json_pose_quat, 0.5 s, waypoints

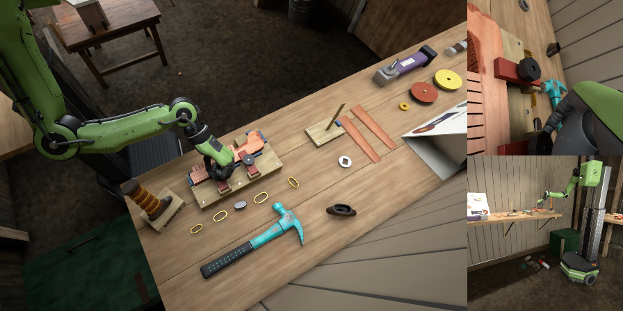R 421 -500 918, -23 -37 -90, 85 -52 0, 17, tips 14 25 124, 16 69 124, 7 44 70, -10 40 62. Base. Camera 400 -778 1623, 10 42 -90, 97 -25 -1
{"arm": {"position": [0.421, -0.500, 0.918], "rotation": [0.107, 0.851, 0.477, -0.193], "gripper": 0.017, "thumb": [0.014, 0.025, 0.124], "index": [0.016, 0.069, 0.124], "middle": [0.007, 0.044, 0.070], "ring": [-0.010, 0.040, 0.062]}, "base": [0.000, 0.000, 0.000]}

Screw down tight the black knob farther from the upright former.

{"arm": {"position": [0.423, -0.501, 0.918], "rotation": [0.038, 0.950, 0.280, -0.134], "gripper": 0.002, "thumb": [0.022, 0.067, 0.104], "index": [0.022, 0.029, 0.106], "middle": [0.007, 0.044, 0.065], "ring": [-0.010, 0.041, 0.057]}}
